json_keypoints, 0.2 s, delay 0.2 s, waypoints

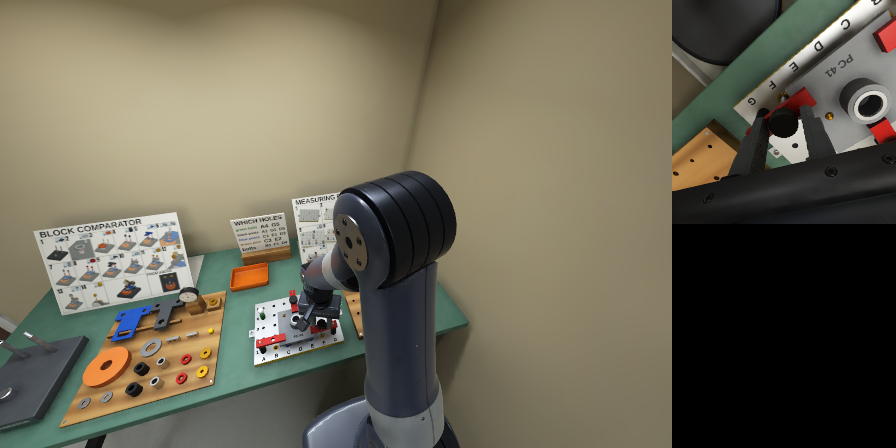R 368 85 65, 0 0 -100, 38 93 0, 35. Base. Camera 24 132 706, 76 -20 -61, -25 -97 0
{"arm": {"points": [368.2, 85.1, 185.1, 358.2, 60.0, 65.1, 378.8, 110.6, 65.2]}, "base": [0.0, 0.0, 0.000]}

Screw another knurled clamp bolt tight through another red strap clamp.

{"arm": {"points": [369.1, 84.7, 185.5, 369.5, 74.9, 65.5, 368.7, 94.8, 65.5]}, "base": [0.5, -0.2, 0.000]}
